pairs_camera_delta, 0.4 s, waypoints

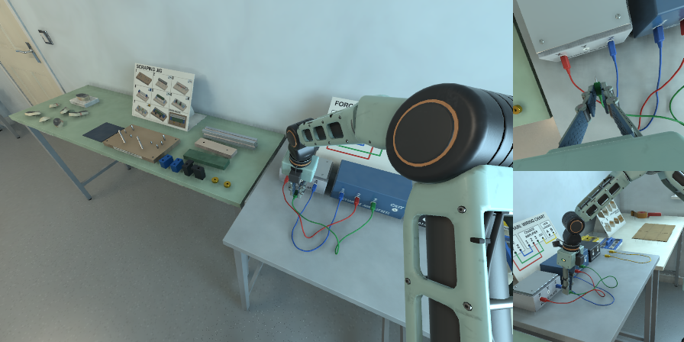R 141 73 776, 8 59 80, 90 29 -31, 13. Base. Camera 1521, 0 -73 -69

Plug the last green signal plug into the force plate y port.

position x=+16 y=-20 z=+47 rotation rx=+0.6 ry=-0.6 rz=+0.0 grip=-13
